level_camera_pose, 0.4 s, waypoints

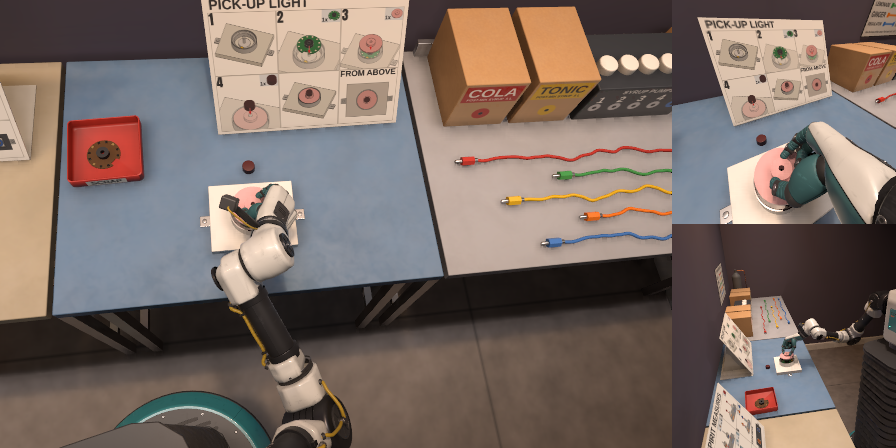R -51 986 426, -46 82 33, 59 1 81, 17, tips 15 24 124, 15 69 125, 7 44 67, -10 41 59, -22 40 54. Base. Camera 1075, 11 92 36, 99 -12 0
R487747356454582533559501581017t500500500i500500500m500500500r500500500l500500500 B500500500

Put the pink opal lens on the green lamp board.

R487749357454582533559501581002t501505499i501495499r500501499l501499500
